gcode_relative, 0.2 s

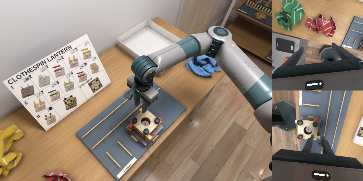R 559 -301 149, 0 1 -100, 91 -42 -1, 36. L 677 244 304, 0 0 -100, 0 -100 0, 128. Base. Camera 444 99 898, 18 -52 -83, -93 -37 3

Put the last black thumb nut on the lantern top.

T1 G91 G1 X-1.7 Y-22.1 Z0.4 A0.1 B-0.1 C21.4 S36.0
